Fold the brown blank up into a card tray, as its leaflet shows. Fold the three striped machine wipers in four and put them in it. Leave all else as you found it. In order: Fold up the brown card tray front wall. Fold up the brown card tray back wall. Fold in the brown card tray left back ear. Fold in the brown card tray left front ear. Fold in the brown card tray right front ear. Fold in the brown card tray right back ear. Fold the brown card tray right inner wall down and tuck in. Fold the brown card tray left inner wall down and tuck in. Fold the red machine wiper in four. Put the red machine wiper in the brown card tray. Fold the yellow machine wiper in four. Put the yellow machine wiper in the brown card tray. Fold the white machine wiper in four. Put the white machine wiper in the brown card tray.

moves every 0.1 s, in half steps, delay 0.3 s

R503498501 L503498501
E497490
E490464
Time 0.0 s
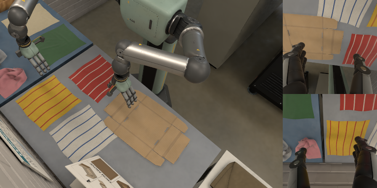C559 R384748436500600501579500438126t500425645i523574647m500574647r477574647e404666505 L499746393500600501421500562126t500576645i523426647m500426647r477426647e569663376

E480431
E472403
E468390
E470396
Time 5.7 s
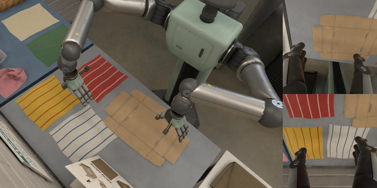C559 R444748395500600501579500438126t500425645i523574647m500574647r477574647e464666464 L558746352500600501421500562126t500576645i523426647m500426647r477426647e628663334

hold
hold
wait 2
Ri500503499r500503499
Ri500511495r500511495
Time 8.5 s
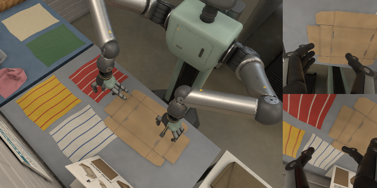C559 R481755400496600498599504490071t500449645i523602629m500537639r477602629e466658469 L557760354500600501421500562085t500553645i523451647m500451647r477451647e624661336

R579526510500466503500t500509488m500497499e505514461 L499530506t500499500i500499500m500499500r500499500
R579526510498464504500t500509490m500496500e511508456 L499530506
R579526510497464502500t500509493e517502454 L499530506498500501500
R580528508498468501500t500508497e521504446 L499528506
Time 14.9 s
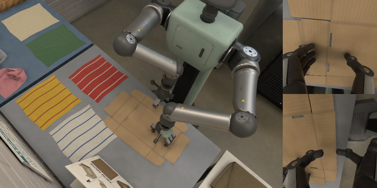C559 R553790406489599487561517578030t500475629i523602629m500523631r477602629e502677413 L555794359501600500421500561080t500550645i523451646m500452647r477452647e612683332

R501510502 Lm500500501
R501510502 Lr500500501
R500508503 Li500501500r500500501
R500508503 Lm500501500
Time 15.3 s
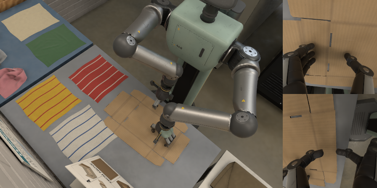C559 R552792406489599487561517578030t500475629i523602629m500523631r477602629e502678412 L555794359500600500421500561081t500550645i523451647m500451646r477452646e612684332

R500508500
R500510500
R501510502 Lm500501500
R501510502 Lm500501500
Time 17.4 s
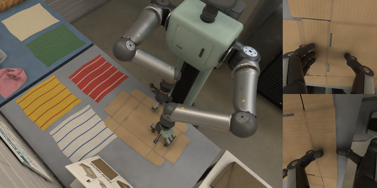C559 R552798405490599486561517578030t500475629i523602629m500523630r477602629e502683412 L555794359500600500421500561080t500550645i523452646m500452646r477452646e612684332

R500500503m500500501
Rm500500501
Lm500500501r500501501
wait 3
R499500498 Lr500501500
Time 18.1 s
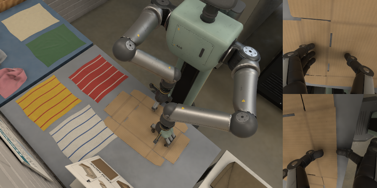C559 R552798405490599486561517578030t500475629i523602629m500523631r477602629e501683412 L555794358500600500421500561080t500550645i523452646m500452646r477452647e612684332

R499500498498498501500
R499500498
R496500498
hold
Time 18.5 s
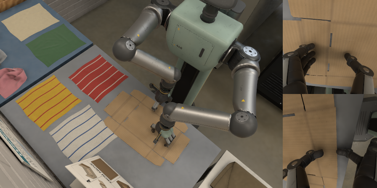C559 R552798405490599486561517578031t500475629i523602629m500524631r477602629e501683412 L555794359501600500421501561080t500550645i523452646m500452647r477452647e612683333

R496500498 L500506503m500500499
R498502497m500498500
R496502495 Lt500500499
R498500501500500500500m500497500 L501504502r500501500
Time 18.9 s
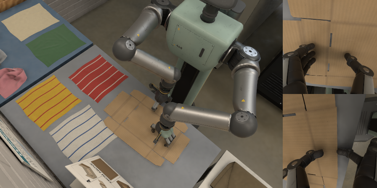C559 R552798405490598486560518578032t500475629i523602629m500524631r477602629e501683412 L555794358501600500421501561080t500550645i523452646m500452647r477452647e612683332

R501500502
R501500502m500497500
Rm500497500
hold
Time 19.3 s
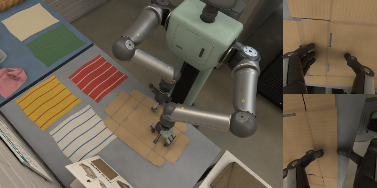C559 R552798405490599486560517578031t500475629i523602629m500524631r477602629e501683412 L555794358501600500421501561080t500550644i523452646m500452646r477452646e612684332

Lt500500501
hold
R500500500498502501500
R500496500
R499494498 L501506504
R499494498m500497499
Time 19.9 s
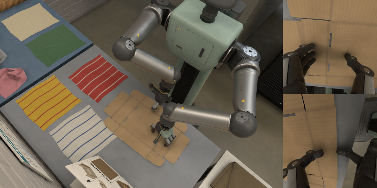C559 R552798405489598486560517578031t500475629i523602629m500523631r477602629e501683412 L555794358501600500421501561080t500550645i523452646m500452646r477452646e612684332

R499492498
R499492498m500496498 L502504503
R499492498
R498492501m500495497 L502506503r500502500
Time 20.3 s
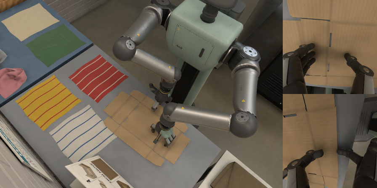C559 R552797405489598486560518578031t500475629i523602629m500524632r477602629e501682412 L555794358500600500421500561080t500549645i523452646m500452646r477451646e612684332

R500494503m500501500
hold
Lr500502501
hold
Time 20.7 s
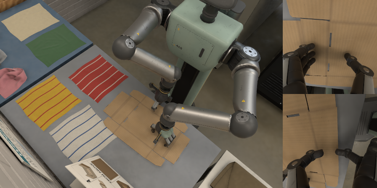C559 R551795404489598486560518578028t500475629i523602629m500520630r477602629e501681412 L555794358500600500421500561080t500550645i523452646m500452646r477452646e612684332

hold
hold
L502504503
R502500503
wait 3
L501508504
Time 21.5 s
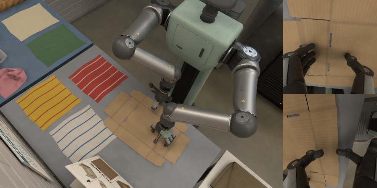C559 R551795404489598486560518578029t500476629i523602629m500522630r477602629e501681412 L555794358500600500421500561080t500550645i523452646m500452646r477452647e612684332

L501512504
hold
R500500500 L502514503
hold
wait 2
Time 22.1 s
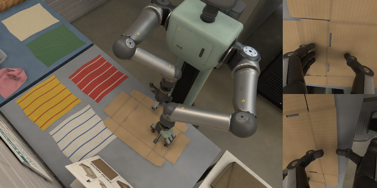C559 R552795404489598486560518578029t500476629i523602629m500522630r477602629e501681412 L555794358500600500421500561080t500549645i523452646m500452646r477452646e612684332

L502516503t500501500r500503501
hold
L502514503
hold
Li500499501
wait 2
R502500503
R505500503 Lr500504501
R508502504
R508504504 Li500499500
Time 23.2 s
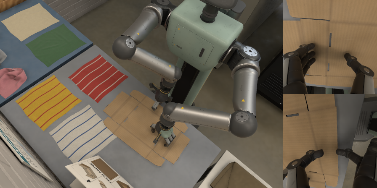C559 R552795404489598486560518578029t500476629i523602629m500522630r477602629e501681412 L555794359501600500421501561080t500549645i523452647m500452646r477451647e612684332

R505506503
R501506502502500499500
R500506500
R500506500500500500500
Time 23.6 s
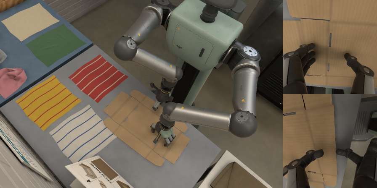C559 R553796405489598486560518578029t500476629i523602629m500522630r477602629e503682411 L555794359501600500421501561080t500549645i523452647m500452646r477452647e612684333

hold
hold
R500500503 Lt500502500
hold
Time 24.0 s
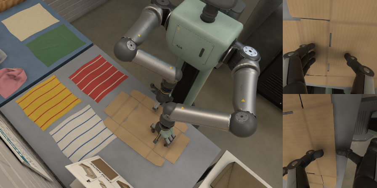C559 R553798405489598486560517578029t500476629i523602629m500522630r477602629e503683411 L555794359501600500421501561080t500549645i523452647m500452646r477452647e612684332

hold
R499500498 Li500498500
R498500497 Lr500504501
R496498498 Lt500501501
R496498498
R498500497
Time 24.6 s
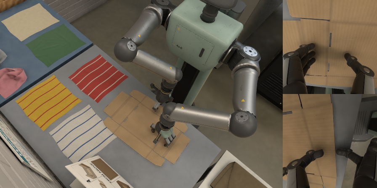C559 R553798405489598486560518578029t500476629i523602629m500522630r477602629e503684411 L555794358501600500421501561080t500550645i523452647m500452646r477452647e612684333

R498500497 Lr500505500
R498500497
R498498497
hold
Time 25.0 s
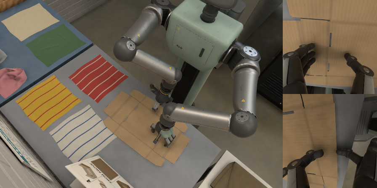C559 R553798404489598486560517578030t500476629i523602629m500523631r477602629e502683411 L555794358500600500421500561080t500550645i523452647m500452646r477452647e612684332

R496500498
Li500499500
Rm500497499
Rm500496499 Lr500505501
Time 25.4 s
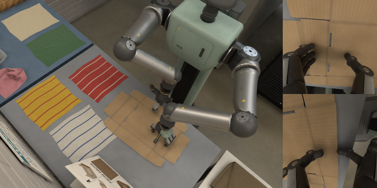C559 R552798404489598486560517578032t500476629i523602629m500525631r477602629e502683412 L555794358500600500421500561080t500550645i523452646m500452646r477452646e612684332

Rm500495499
Lt500501500
hold
Rm500494498
hold
R496500498m500493498
R496498498
R496496498 Li500500501
R499494498m500492498 Lt500501500
R498494497
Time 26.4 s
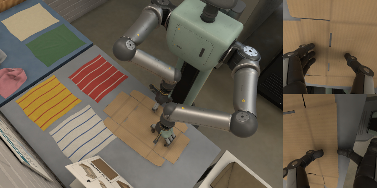C559 R552798403489599486560517578032t500475629i523602629m500525631r477602629e501683412 L555794358500600500421500561080t500550645i523452646m500452646r477452646e612684332

R498494497m500491497
R498492497 Lr500505501
R498492497
R496492495m500491496
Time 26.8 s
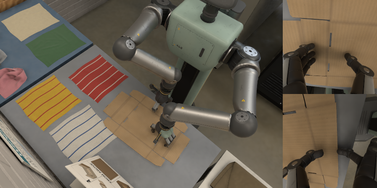C559 R552797403489599487560517578032t500475629i523602629m500525632r477602629e501683412 L555794358500600499421501561080t500550645i523452647m500452646r477452647e612684332

R496492495
R498492497m500490496
R499492498 Li500500499r500504501
R499492498m500496498
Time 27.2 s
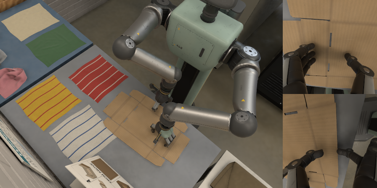C559 R552796403489599487560517578032t500475629i523602629m500525632r477602629e501682412 L555794358501600499421501561080t500550645i523452647m500452646r477452647e612684333

R500494500m500505501
R497494500m500507502
R496494498 Lt500500501
R496494495
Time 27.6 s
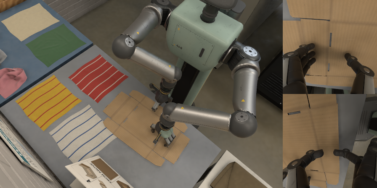C559 R552794402489598486560518578023t500475629i523602629m500516628r477602629e501680413 L555794358501600500421501561080t500550645i523452646m500452646r477452647e612684332

R496496495m500501501
R496496498 Lt500499500
R497496500 Li500500501
hold
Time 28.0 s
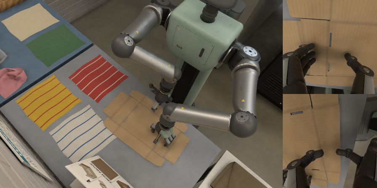C559 R551793402489598486560517578029t500476629i523602629m500523630r477602629e500680413 L555794358501600500421500561080t500550645i523452646m500452646r477452647e612684332

hold
Lr500504501
R501500502
R511500504497500502500
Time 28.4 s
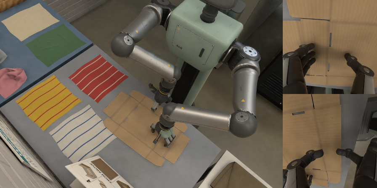C559 R551793401489598486560517578030t500475629i523603629m500523631r477602629e499679414 L555794358501600500421501561080t500550645i523452647m500452646r477452647e612684332

R522502508492500506500
R525506509491500507500 Li500501500
R519508508491500507500
R511514507
R505518506
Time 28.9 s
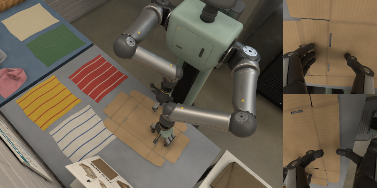C559 R553793402487598484560521577030t500475629i523603629m500523631r477602629e503679411 L555794358501600500421501561080t500550645i523451647m500452646r477452647e612684333

R500512503
R500504503 L502516503
hold
hold
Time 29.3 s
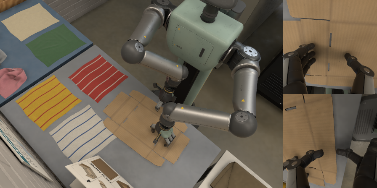C559 R555796403484597480559526576030t500475629i523602629m500523631r477602629e510682408 L555794358501600500421501561080t500550645i523452647m500452646r477452647e611684333

L502514503
R500502500
hold
R498502501 Lt500498501
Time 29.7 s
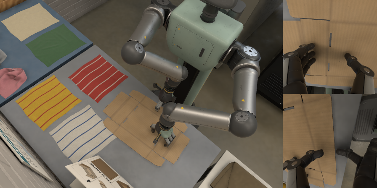C559 R556796403484597480559526576030t500475629i523602629m500523631r477603629e510683407 L555794358501600500421501561080t500550645i523452647m500452646r477452647e611684333

R498502501 Li500501500
R498502501
R500504503
Lr500503500
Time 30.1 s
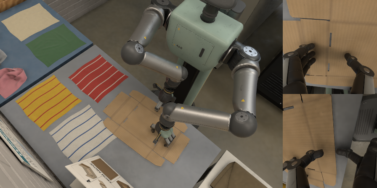C559 R555797403484597480559526576030t500475629i523602629m500523631r477602629e510683407 L555794358501600500421501561080t500550645i523452647m500452646r477452647e611684333

R500502500
R500498500
Li500502500
hold
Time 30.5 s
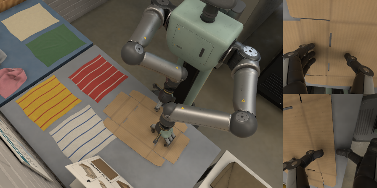C559 R555797403484597480559526576029t500475629i523602629m500522630r477602629e510684407 L555794358500600500421500561080t500550645i523452647m500452646r477452647e612684332

hold
Lt500498500m500499501r500503501
hold
R498500501
R497500500
R498500497 Lr500504501
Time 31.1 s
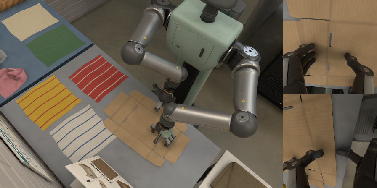C559 R555797403484597480559526576030t500475629i523602629m500523631r477603629e510684407 L555794358500600500421500561080t500550645i523452646m500452646r477452646e612684332

R498500497
R498500497
R496500498 Li500499500
R496500498m500501500 Lt500499500
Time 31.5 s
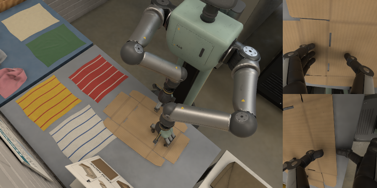C559 R555797403484597480559526576030t500475629i523602629m500523631r477602629e510684408 L555794358500600500421500561080t500549645i523453646m500452647r477451647e612684332

R498500497
R498500497
R496500495
L504516502
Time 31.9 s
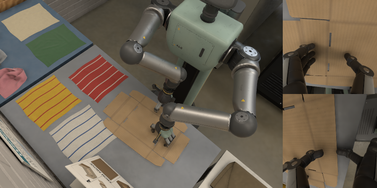C559 R554797402484597480559526576031t500475629i523602629m500524631r477602629e509684408 L555794358501600500421501561080t500549645i523453646m500452647r477452647e612684333

Rm500497500
Lr500505501
Rm500496500
Rm500495500 Lt500499501
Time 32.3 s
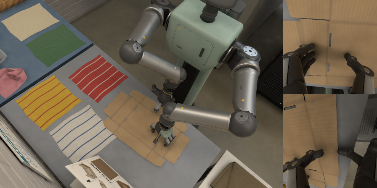C559 R554797402484597480559526576033t500475629i523602629m500526631r477602629e508683408 L555794358501600500421501561080t500549645i523452646m500452647r477452647e611684333

hold
R498500497m500495500
R496498495m500494499
Rm500494499
R496498495
R496496495m500492498
R496494495
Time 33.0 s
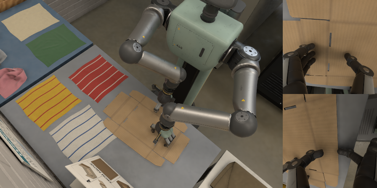C559 R554797402484597480559525577033t500475629i523603629m500526632r477602629e508683408 L555794358500600500421501561080t500550645i523452646m500452647r477452647e612684333

R498494497m500491497 Lm500499500
R498494497m500490496 Lt500499500
Rm500489496
hold
Rm500489495
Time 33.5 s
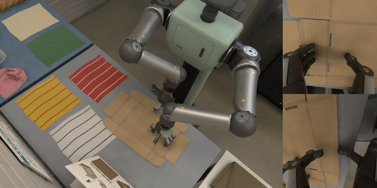C559 R554796401484597480559525576034t500475629i523602629m500526632r477602629e508682409 L555794358500600500421500561080t500550645i523452646m500452647r477452647e612684332

Rm500488495 Lr500504500
hold
R496494495m500488494 Lm500498500
R496492495m500488494
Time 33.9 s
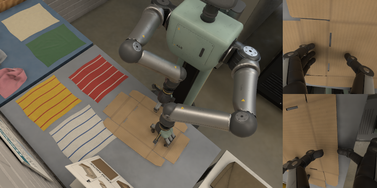C559 R554796402484597480559525576033t500475629i523602629m500526632r477602629e508682409 L555794358501600500421501561080t500550645i523452646m500452647r477452647e612684333

R496490495m500488494
R496490495 L504516505
R497490492m500488495
R499494498m500501501
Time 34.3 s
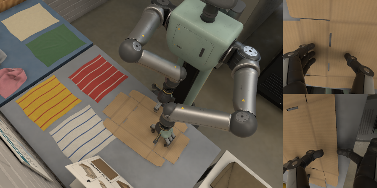C559 R554795402484597480559525577031t500475629i523602629m500524631r477602629e508682409 L555794358500600500421500561080t500550645i523452646m500452646r477452646e612684332

R498494501m500507504 Lr500505501
R497492500m500509504
R498492497
R496494495
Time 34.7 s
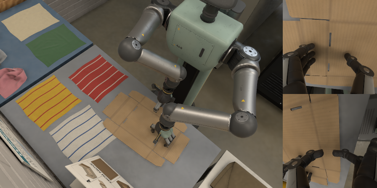C559 R553794400484597480559526576021t500475629i523603629m500514626r477603629e507680409 L555794358500600500421500561080t500550645i523452646m500452646r477452646e612684332

R495494494 Li500500501
R496496495
Lm500499501
Lm500499501
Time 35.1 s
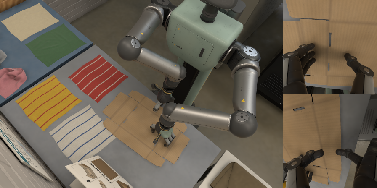C559 R553792400484597480559526576029t500476629i523603629m500522630r477603629e506679410 L555794358500600500421500561080t500550645i523452646m500452646r477452646e612684332

hold
Lr500505501
Rt500484510
Rt500491510 L505514503
Rt500485509
Rt500479506
